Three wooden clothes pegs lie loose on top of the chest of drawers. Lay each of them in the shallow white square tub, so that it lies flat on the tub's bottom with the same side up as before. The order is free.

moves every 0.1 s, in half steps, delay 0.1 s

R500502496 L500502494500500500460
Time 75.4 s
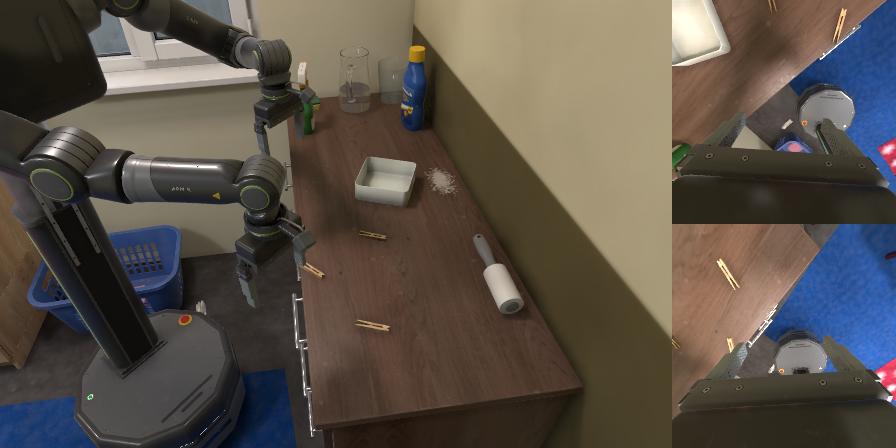C541 R470651384500600500438500421110e398591389 L466643485500600500438500421110e431603546

R483502481502500510500 L507510474498500496460
R458502454505500524500 L518524441496502492460
R439504428507500528500 L527534417496502488500
R431504417507500524500 L528538407496502488460
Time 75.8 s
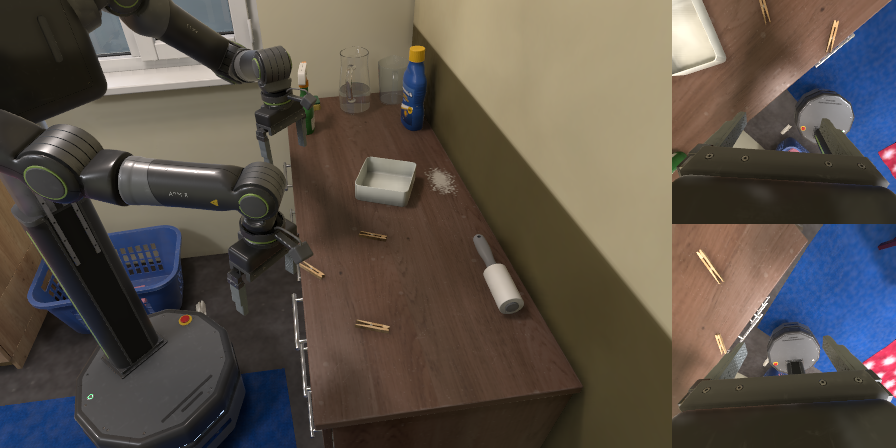C541 R464651378489599502439495421110e399589385 L468646478504600497438500422099e430611539

R435504418502500510500 L525536411498502490460
R447502430498500494500 L521530423498502492460
R454502440497500484500 L521528431498502494466
R460504442495500478500 L523532427498504496500
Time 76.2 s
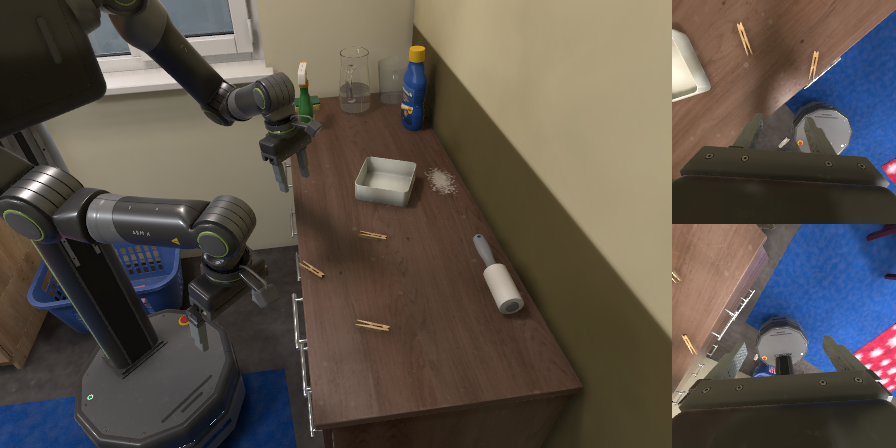C541 R450651360488599503439495421110e387604378 L474654458511599495436503423045e425629510

R468506445495500476500 L525536415
R481506463495500484500 L526538407500502502500
R493504484 L524536409500502506500
L521532423500502506500
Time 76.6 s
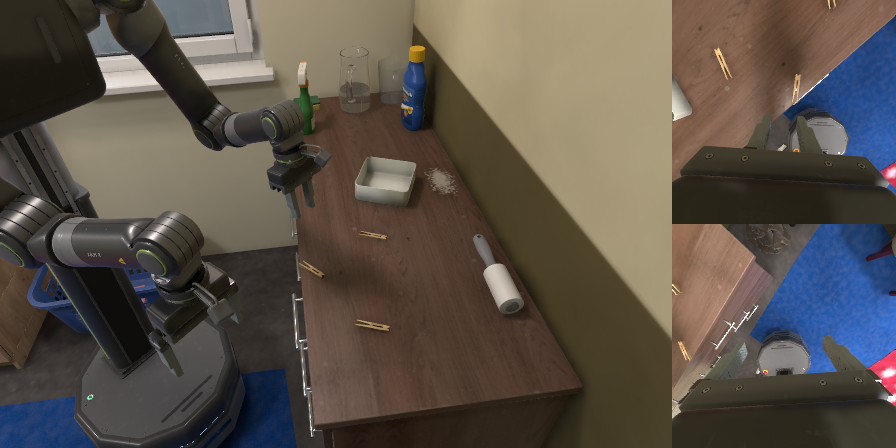C541 R445651352500600500438500421110e379613378 L480661439508599494435501424036e425632488

L516526441500502504500
L509516468
L502506488500500500500
hold
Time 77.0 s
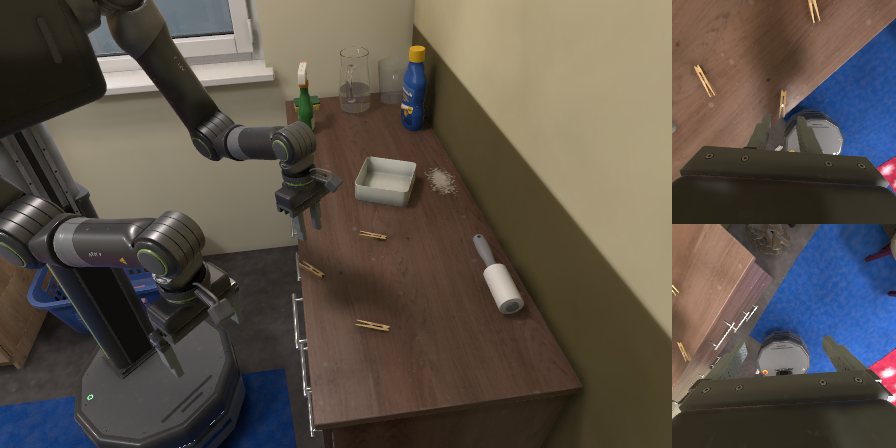C541 R445651353500600500438500421110e379613378 L482665432506600494434500425036e426631480

hold
hold
hold
R500504494 L502504496
R502506492 L502504494
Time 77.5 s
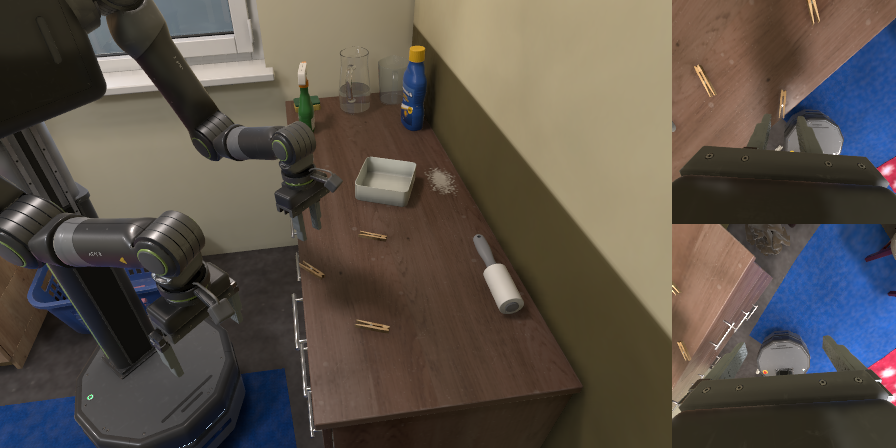C541 R445651353500600500438500421110e379613378 L482665432507600494434500425036e426631480

hold
L500504496
hold
hold
R500506498 L500504498
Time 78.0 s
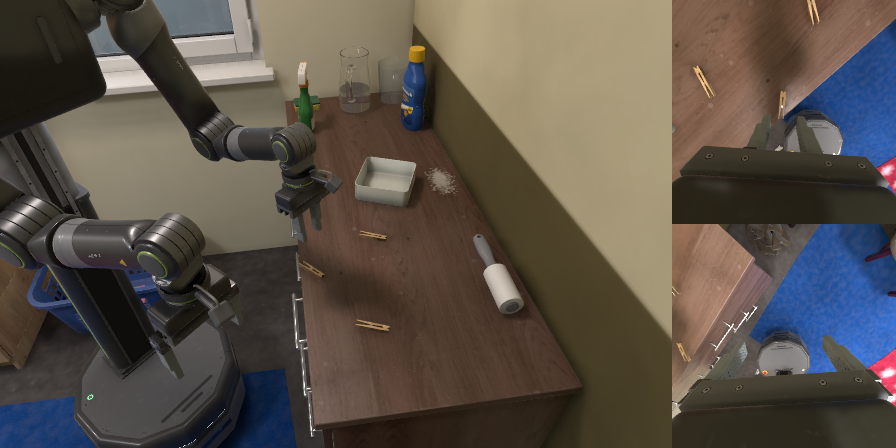C541 R446651352500600500438500421110e379613377 L482665431507600494434500425036e426631480

R500514498e502508506 L500512498e504508510
R500528496e504524506 L500528498e504524510
R500544496e502538506 L500544496e504538508
R500554496e502542506 L502552496e502542508
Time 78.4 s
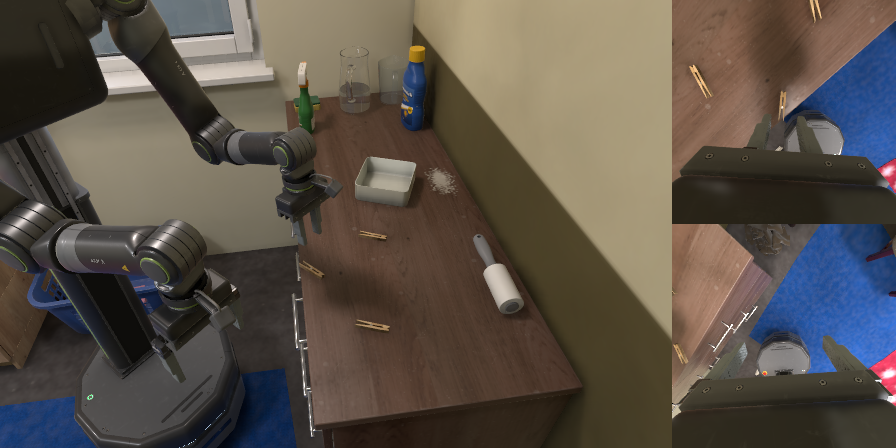C541 R445657352500600500438500421110e379618377 L482670431506600494434500425036e426636480

R500554498e502542508 L502552496e502542510
R500548498e502540506 L500548498e502540510
R502542498e504538506 L500542498e504540510
R502538498e504538506 L500536498e506540508
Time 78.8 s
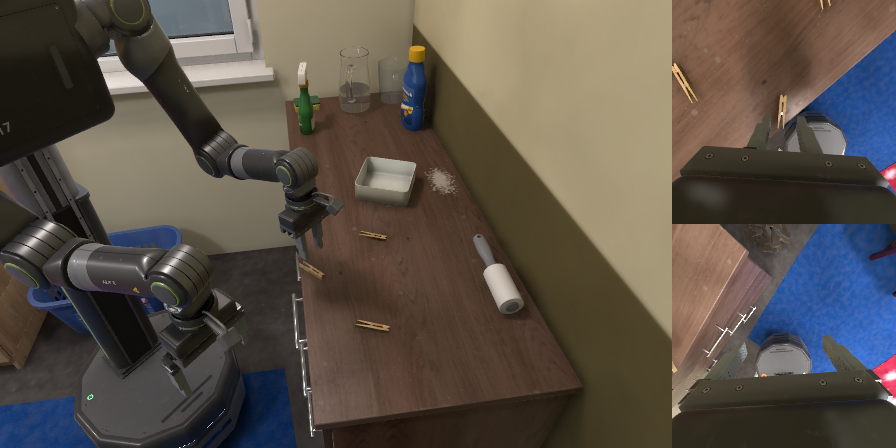C541 R445667352500600500438500421110e379627377 L482681431506600494434500425036e426645480

R502528496e506534506 L500526498e508534508
hold
hold
R500502498
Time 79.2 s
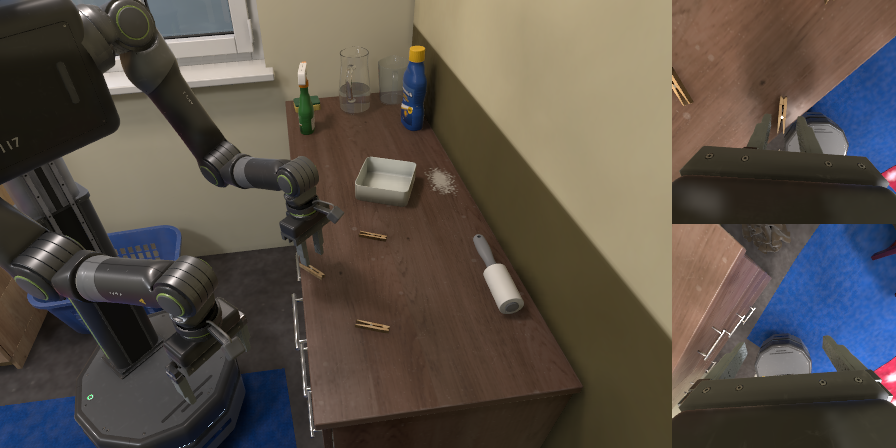C541 R446670352500600500438500421110e379631377 L482683431507600494434500425036e427650480

hold
hold
L500532496
L500558498
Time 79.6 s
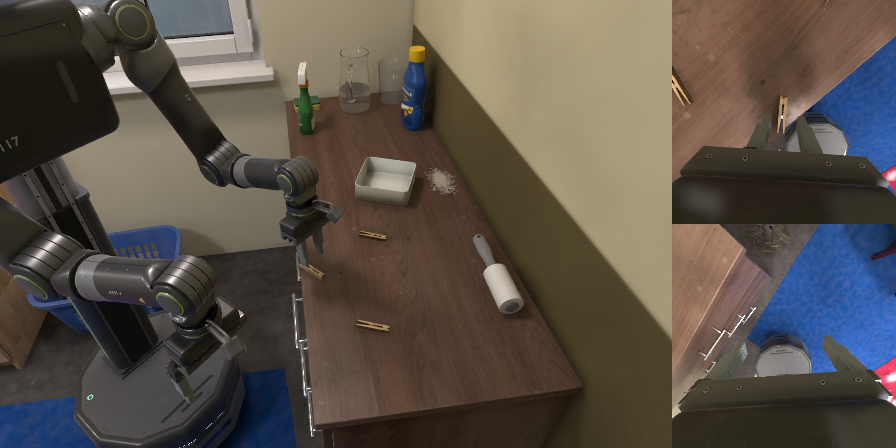C541 R446670352500600500438500421110e379631377 L482684431507600494434500425036e426650480

L500556498
L500540498500500500471
L500528498
L500520498
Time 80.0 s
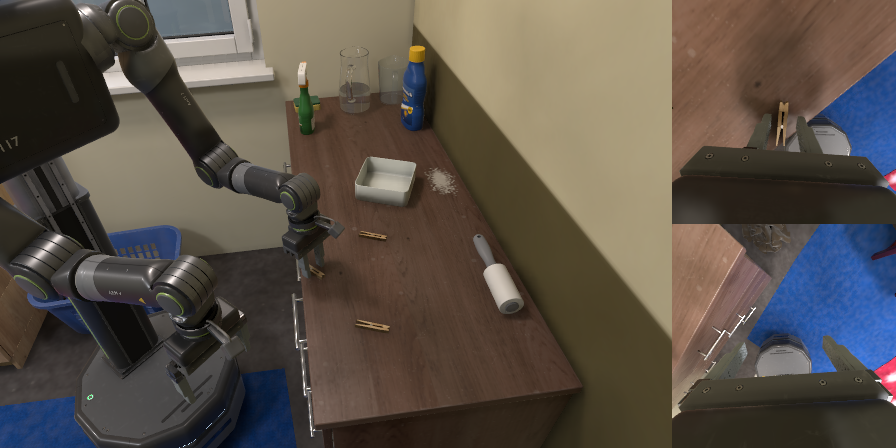C541 R446670352500600500438500421110e379631377 L482695432506600494434500425036e424651480

hold
hold
L502502496500500500482
hold
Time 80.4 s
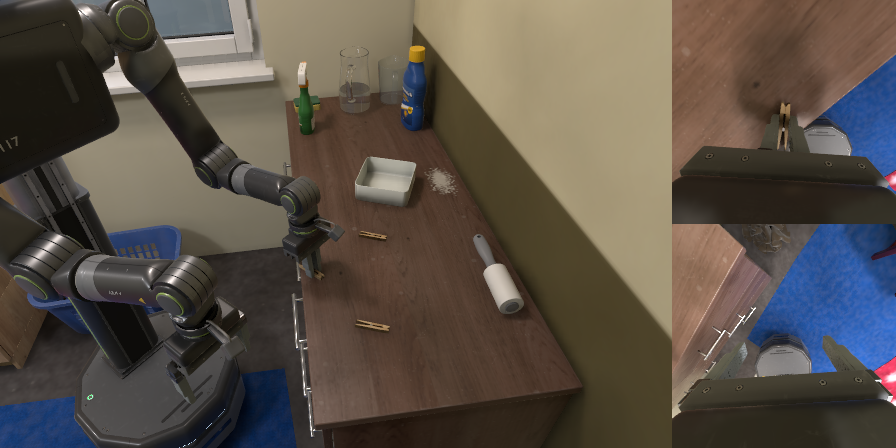C541 R446670352500600500438500421110e379631377 L482696432506600494434500425013e423651480

hold
hold
L504466506502498500500
L513432518502494500500
L527430537500490500500
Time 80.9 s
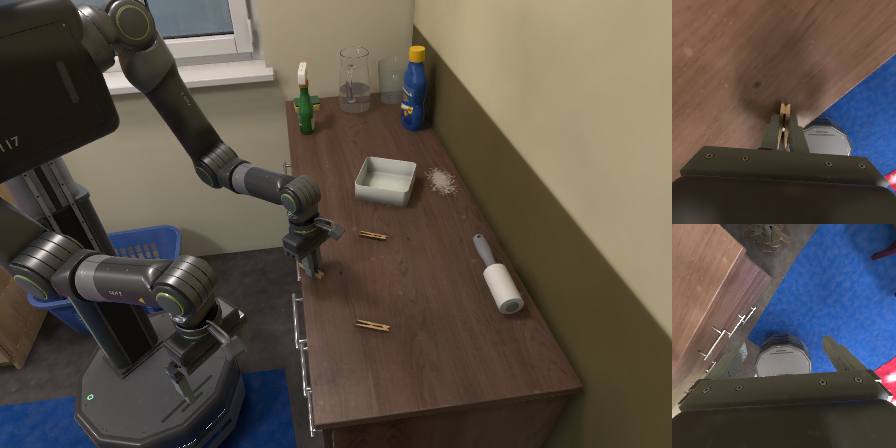C541 R446670352500600500438500421110e379631377 L483691433507600495435500424013e426650482

R500504498 L540444558500488500500
L549462574500486502500
L555476580500486500500
L555486582500486500500
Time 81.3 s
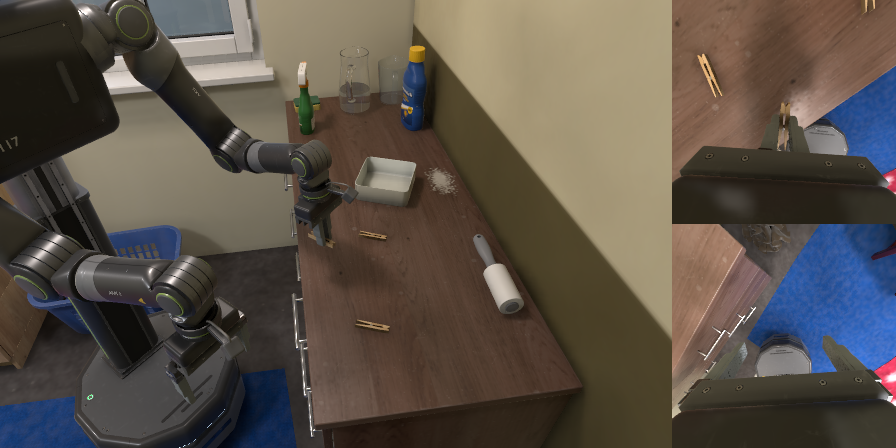C541 R446670352500600500438500421110e379631377 L492679447507600495443500418013e437644497

L555494580500486500500
L557498582502488500500
L557502582502488500500
L557504584500486500500
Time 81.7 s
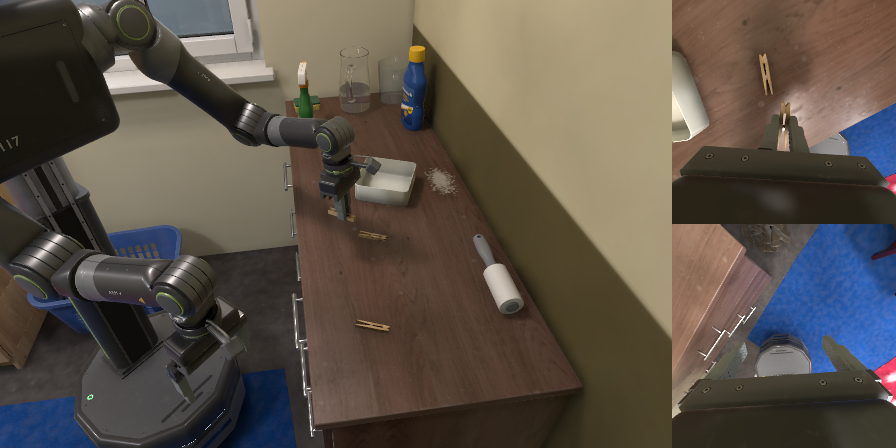C541 R445670352500600500438500421110e379631377 L504677465507600496451500413013e445635512

L555504584500486498500
L555504582500486498500
L555504582500486500500
L557502582502488500500
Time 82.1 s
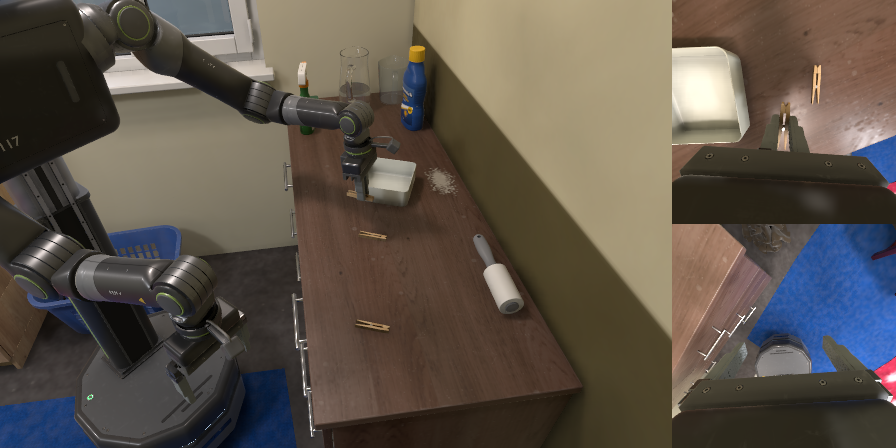C541 R445670352500600500438500421110e379631377 L517678484508600496461499408013e449626521

L555502580502488498500
L547504568502488498500
L536502553500492500500
L519502527500496500500
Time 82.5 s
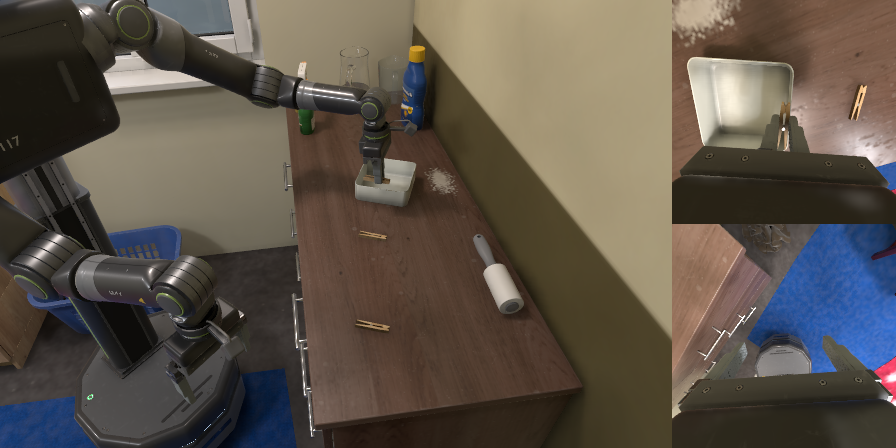C541 R446670352500600500438500421110e379631377 L528678501508600497469500405013e454619523

hold
hold
hold
hold
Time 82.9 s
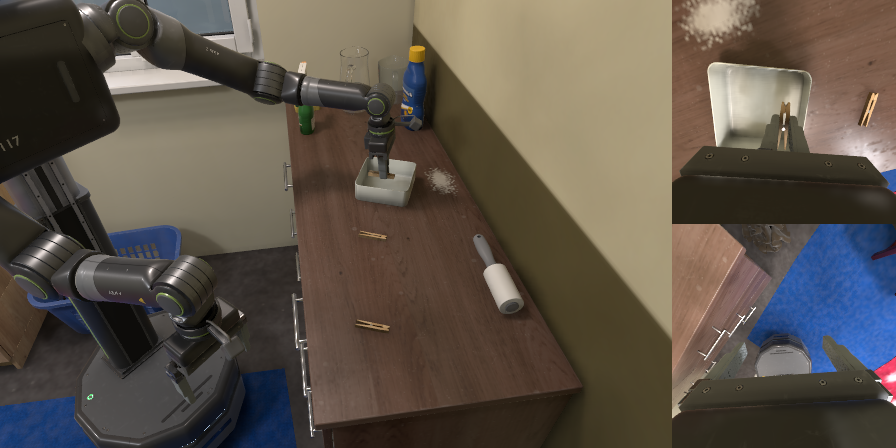C541 R445670352500600500438500421110e379631377 L529678503508600497470500405013e454619523

hold
hold
L500500496
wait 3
L498540498
L498576498
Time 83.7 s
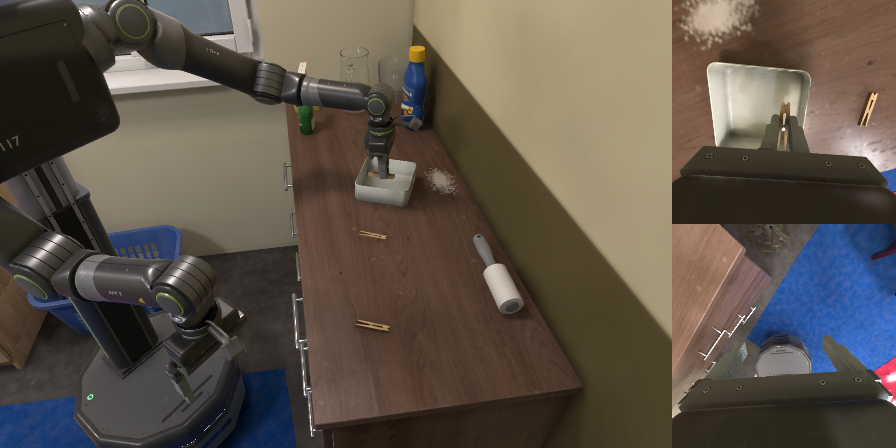C541 R445670352500600500438500421110e379631377 L529681503508600497470500405013e454620522

L500578498
L500556498
L498536498
L498520498502500500510
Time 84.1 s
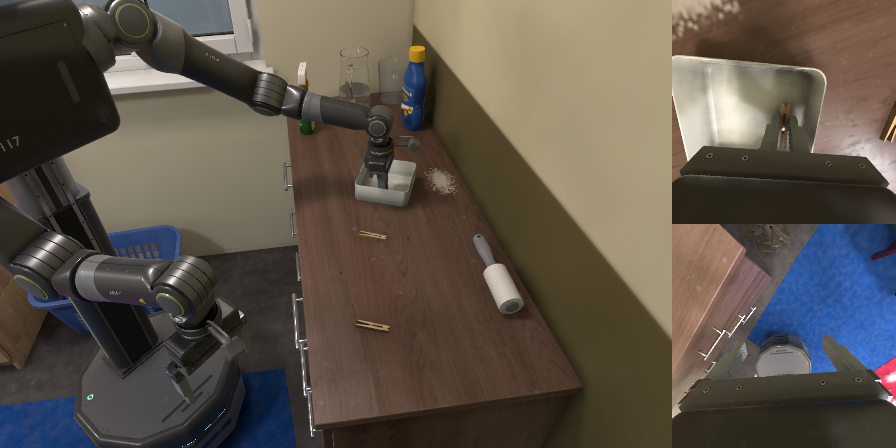C541 R446670352500600500438500421110e379631377 L529694503508600497470500405013e454624516

L500508498502500500509
hold
hold
hold
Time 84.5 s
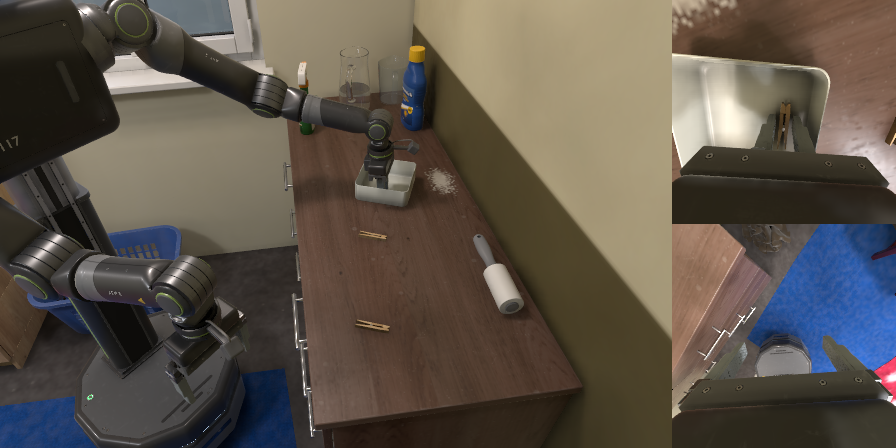C541 R446670352500600500438500421110e379631377 L529695503508600498470500405022e454624515

hold
hold
L498502498
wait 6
L498500498
hold
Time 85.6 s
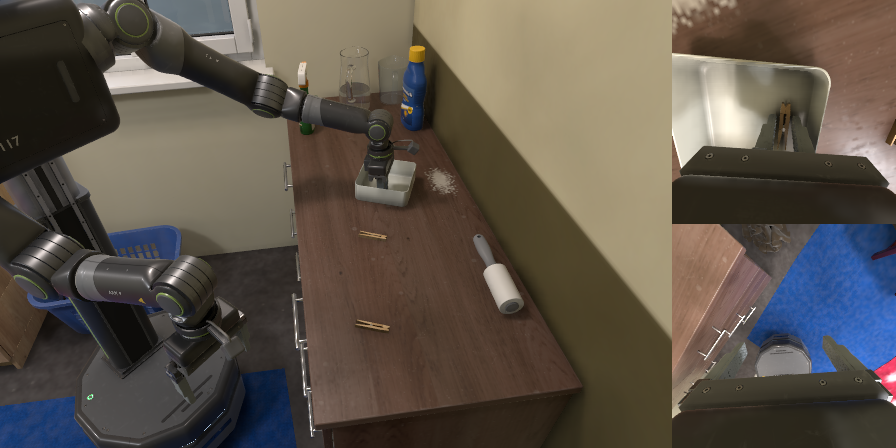C541 R446670352500600500438500421110e379631377 L529695503508600498470500405022e454624515

L500500498
hold
L500494496
L498464498
L498432498
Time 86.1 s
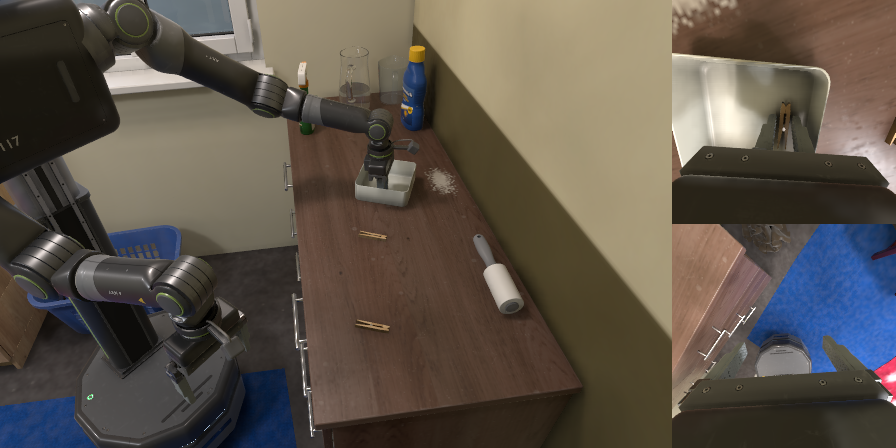C541 R446670352500600500438500421110e379631377 L529694503508600498470500405022e454623517

L498414492
L497412482
L492428456
L487450430500500500514
